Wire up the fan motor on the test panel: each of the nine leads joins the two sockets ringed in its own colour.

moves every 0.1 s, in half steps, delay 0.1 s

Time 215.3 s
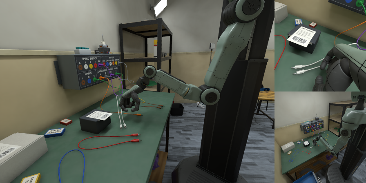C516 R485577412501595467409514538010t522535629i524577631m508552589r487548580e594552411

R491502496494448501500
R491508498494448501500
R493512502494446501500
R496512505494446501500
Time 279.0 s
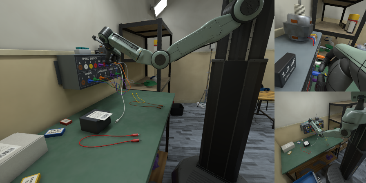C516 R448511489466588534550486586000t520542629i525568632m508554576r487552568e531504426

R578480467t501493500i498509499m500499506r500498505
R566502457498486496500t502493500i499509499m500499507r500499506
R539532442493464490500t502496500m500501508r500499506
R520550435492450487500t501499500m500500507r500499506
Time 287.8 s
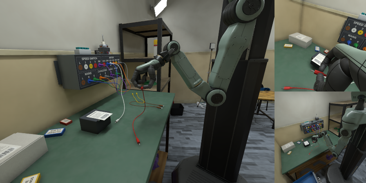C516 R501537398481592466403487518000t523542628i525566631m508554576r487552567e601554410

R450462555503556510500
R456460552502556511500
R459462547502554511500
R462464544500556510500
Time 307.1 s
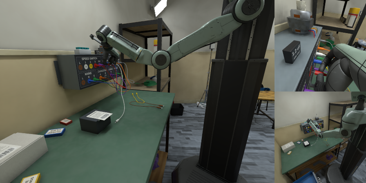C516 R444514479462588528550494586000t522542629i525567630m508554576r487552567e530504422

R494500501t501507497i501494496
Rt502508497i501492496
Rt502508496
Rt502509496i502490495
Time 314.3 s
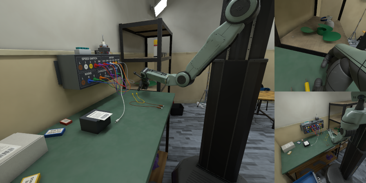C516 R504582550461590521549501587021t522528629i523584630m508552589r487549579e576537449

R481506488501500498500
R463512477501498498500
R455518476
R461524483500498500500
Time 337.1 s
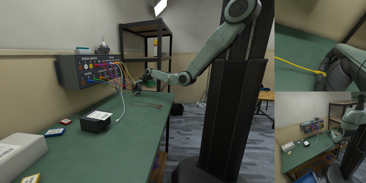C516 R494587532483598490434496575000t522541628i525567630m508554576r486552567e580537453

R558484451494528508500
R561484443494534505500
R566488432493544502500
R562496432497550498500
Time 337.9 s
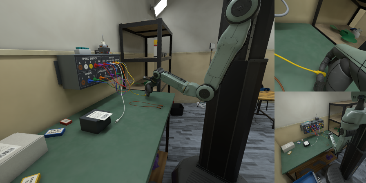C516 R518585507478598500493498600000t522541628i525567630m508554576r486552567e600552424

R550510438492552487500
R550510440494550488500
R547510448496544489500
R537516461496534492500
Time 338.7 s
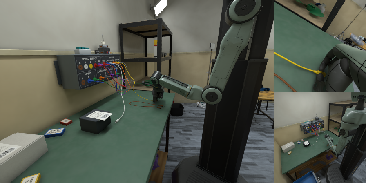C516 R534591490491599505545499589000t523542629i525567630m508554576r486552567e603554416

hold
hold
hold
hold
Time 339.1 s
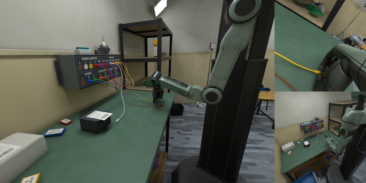C516 R534591490491599505545500589000t523542629i525567630m508554576r486552567e603554416

hold
hold
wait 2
Rt500503499i500497499
Rt500499500i500499500
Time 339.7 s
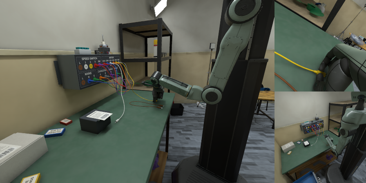C516 R534591490491599505545500589000t523542629i525567630m508554576r486552567e603554416

Ri500501500
hold
Rt500499500i500502500
hold
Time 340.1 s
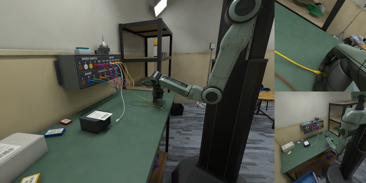C516 R534591490491599505545500589002t523540629i525569631m508554576r486552567e603554416

Rt500495499i499505499m500500501r500500501
Rt500496500i499506500m500499506r500498505
Rt500498500m500498509r501497508
Rm500498509r501497508
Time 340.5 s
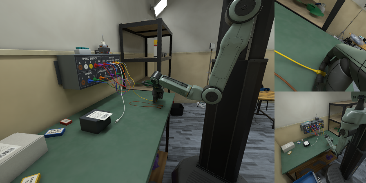C516 R534591490491599505545500589007t523537628i524573630m508554578r486551569e603554416

Rm499500507r500499506
Rm499500505r500500504
R500486500r500500503
R500462500
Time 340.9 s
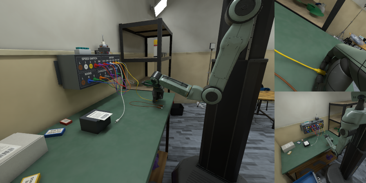C516 R534591490491599505545500589008t522537629i524576631m508552588r486549578e603554416

R500446500
R500446500
R500462500
R500482500
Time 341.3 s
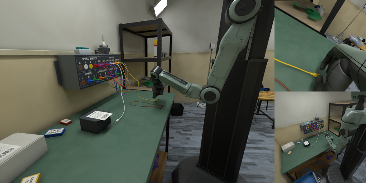C516 R534581490490599505545500589007t522537629i524576631m508552589r487548579e601553417

hold
hold
hold
R500496500
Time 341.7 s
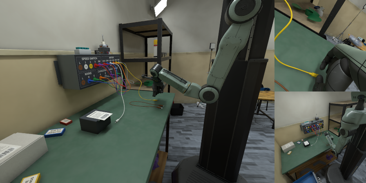C516 R534579490491599505545500589007t522537629i524576631m508552589r487548579e600553418

R500484500e500484500
R500468500e500466500
R500456500e500458500
R501454498e499458502
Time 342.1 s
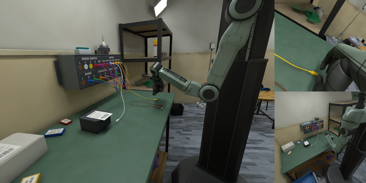C516 R534575490491599505545500589007t522537629i524576631m508552589r487548579e600550418

R501460498e500460500
R500474500e503466500
R500490500e503482500
hold
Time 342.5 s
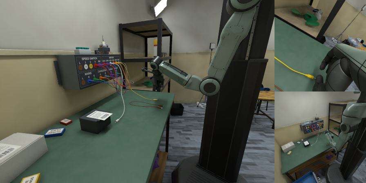C516 R534567490491599505545500589007t522537629i524576631m508552589r487548579e600541418

hold
hold
hold
R498502506494488501500
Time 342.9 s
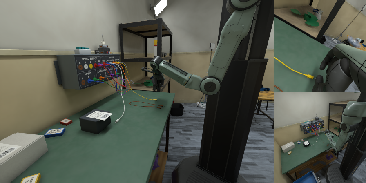C516 R534567490491599505545500589007t522537629i524576631m508552589r487548579e600541418

R494504511489472502500
R493506512486460502500
R490506513483454502500
R489506512483450502500
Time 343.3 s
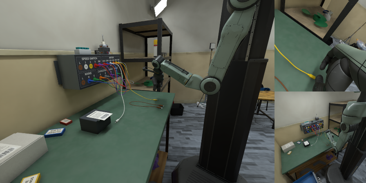C516 R533568491490599496528507596007t522537629i524576631m508552589r487548579e601541419

R487504510488448503500
R487504510489448504500
R487506510489446504500
R487506510490446503500
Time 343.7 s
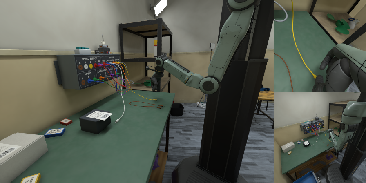C516 R530569493493598482489518598007t522537629i524576631m508552589r487548579e602540422

R488508509490448503500
R488510509488448503500
R487510508488446503500
R488510506489448504500
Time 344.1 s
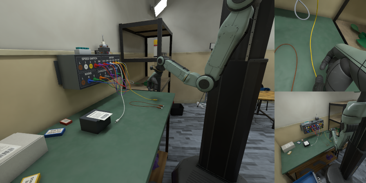C516 R528571494501596472450525583007t522537629i524576631m508552589r487548579e600539428

R490510503488448506500
R492510501485448506500
R493508502485448506500
R493506502485448506500
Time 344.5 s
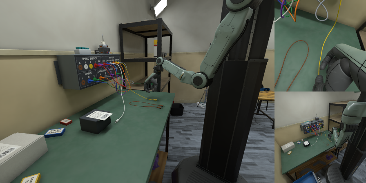C516 R526573495511593465421529554007t522537629i524576631m508552589r487548579e596536437

R494506505487448508500
R494506508488448509500
R496506509489448512500
R496504512489450512500
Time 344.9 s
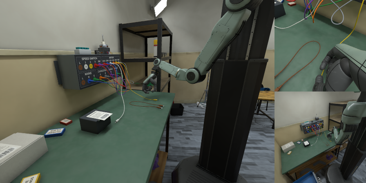C516 R525574496521590462405528514007t522537629i524576631m508552589r487548579e590530448

R496506512492450511500
R496506509493448512500
R495506506490448513500
R496504502490448513500
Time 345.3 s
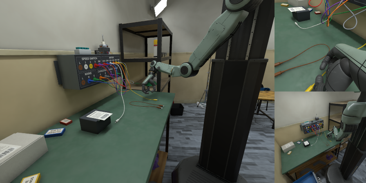C516 R524576498528590465405519474007t522537629i524576631m508552589r487548579e584522459

R497502500490448513500
R498500496490450513500
R500500493492454511500
R503500490491462508500
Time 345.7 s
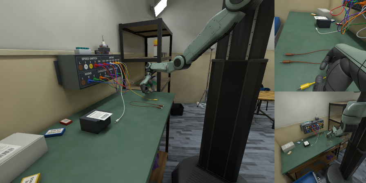C516 R524577498532590470422507438007t522537629i524576631m508552589r487548579e575510469

R503498490492470507500
R502496494496484505500
hold
hold
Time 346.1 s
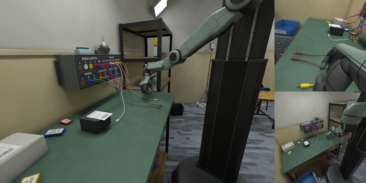C516 R524576497534590472437500422007t522537629i524576631m508552589r487548579e569502473

R517518501501510498500t500498500i500502500
R534534498501522498500t500496500i500503500
R542540497500528500500
R543538500500528500500t500498500
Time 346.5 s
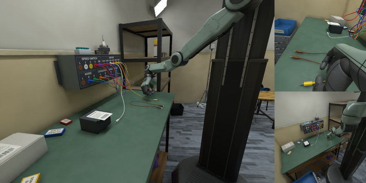C516 R528580496532590470431500427010t522536629i524577631m508552589r487548579e574508471

R531542496500518500500i499501499
R513542492
R502532497
R500520500
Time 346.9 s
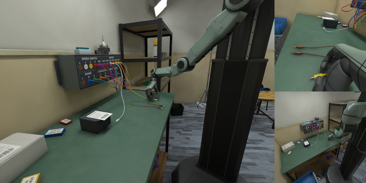C516 R534589495527590466422500437013t522534629i523579630m508552589r487548579e582515467

R500510500
hold
hold
Rt499501500i500499500
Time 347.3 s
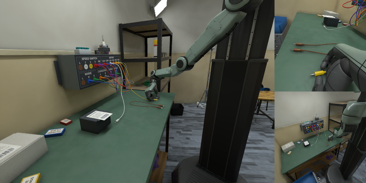C516 R534592495528590466422500437012t523534628i523579630m508552589r487548579e581514468

Rt500505500i501496500
hold
Ri501495500
Ri500495500
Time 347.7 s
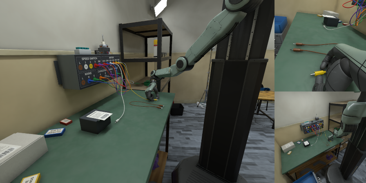C516 R534592495528590466422500437008t523537628i524576630m508552589r487548579e581514468

hold
Rt499501500i500495500
Rt499502500i500501500
Ri500501500
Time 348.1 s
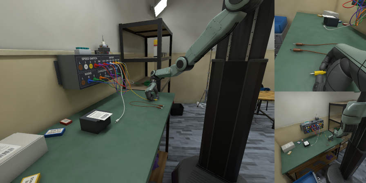C516 R534592495528590466422500437004t523539628i524572631m508552589r487548579e581514468

Rt500504500
Rt500504500
Rt500504500
Rt500504500
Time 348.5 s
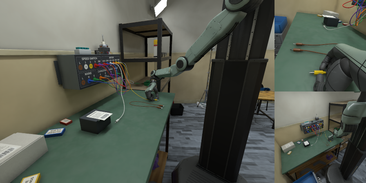C516 R534592495528590466422500437001t523542628i524573631m508552589r487548579e581514468

Rt500500499i500498499
Rt500502498i501495498m500500497r500500498
Rt500504497i501493497m501500496r500500496
Rt500503498i501495498
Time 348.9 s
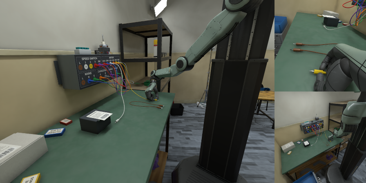C516 R534592495528590466422500437000t523543628i524572630m508552589r487548579e581514468

Rt500501500i500498500m500500496r500500496
Ri500499500m500500496r500500497
Rm500500496r500501497
Rm500501497r500501498
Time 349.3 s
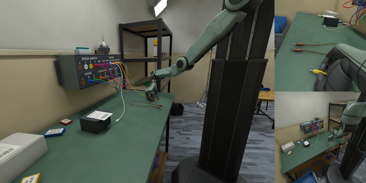C516 R534592495528590466422500437000t523544628i524570630m508552583r487549574e581514468

hold
hold
hold
hold
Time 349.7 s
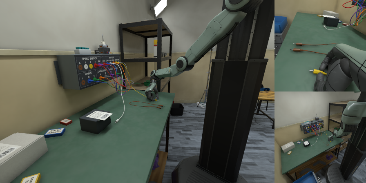C516 R534592495528590466422500437000t523544628i524570630m508553580r487549572e581514468

hold
R500496500
R500478500t500503499i501497499r500501499
R500458503500502500500i501496499m500500498r500501498
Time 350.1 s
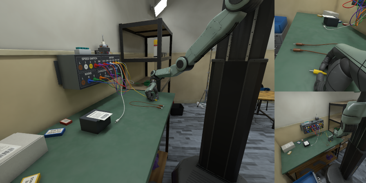C516 R534591495528590466422500437000t523544628i524570630m508553580r487549572e581514468

R503450510503512500500t500504499m500500497r500501497
R507450518507524500500t500505498i500495498r500501497
R512458524510534503500t501506497i501494497m500501497
R514466528510544503500t501507497
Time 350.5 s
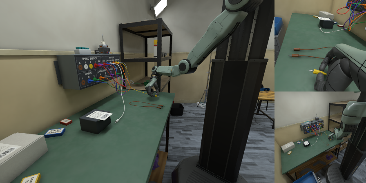C516 R534581498524591467417502445000t522544628i525569630m508553578r487551569e586520464

R509468522510550503500t501508496i501493496r500501499
R497464510513552500500t501509496i502492496
R479460494511552496500
R461458478509552492500t501510496i502491496
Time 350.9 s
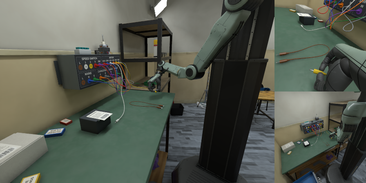C516 R535574502511595469403504478000t523544628i524569630m508554576r487552568e595528455

R445456463509554492500t501510495
R432452451508554496500
R428448443507552500500
R430446437504548505500
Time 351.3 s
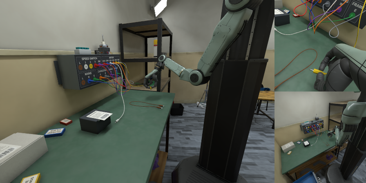C516 R523564495504596473402510519000t523545628i525569630m508554576r487552568e596534442

R431444435501546508500
R433442436502546511500
R434440435500548513500
R434440435499548512500
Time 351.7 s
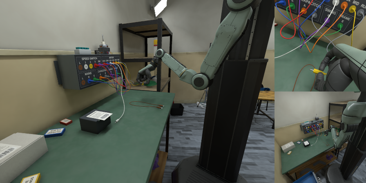C516 R507551481490597477415504553000t523545628i525569630m508554576r487552568e595538430

R433442436496550512500
R432444441496552512500
R431448445499552512500
R433450446500554510500
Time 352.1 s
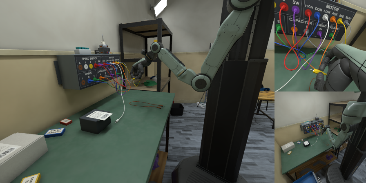C516 R492538468473595482442499581000t523545628i525569630m508554576r487552568e589537423

R437450447501554508500
R440448447504552511500
R445444443506552512500
R452440438508552513500
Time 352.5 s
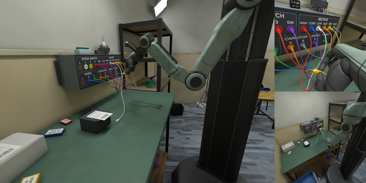C516 R477527456461592497479494598000t523545628i525569630m508554576r487552568e575533416

R455434433508550519500
R456430429509550522500
R450438437507546520500
R438452453503540515500
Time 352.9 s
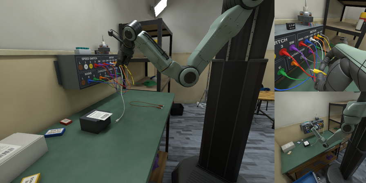C516 R467512443452586520519488597000t523545628i525569630m508554576r487552568e558523404

R431474478500530507500
R432502506494520498500
R434522528488512493500
R439528531489510492500
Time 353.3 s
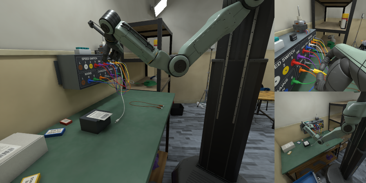C516 R452506437454583532543489590000t523545628i525569630m508554576r487552568e542509399

R447528527492508491500
R451528521492506494500
R460520520494504495500
R469512517497502498500
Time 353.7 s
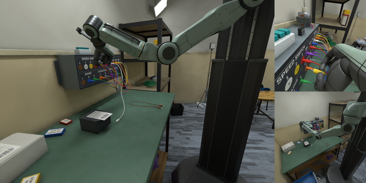C516 R440513443461587530549492587000t523545628i525569630m508554576r487552568e532495402

R484506511
hold
Rt501508496i501492496
Rt500505497i500495497
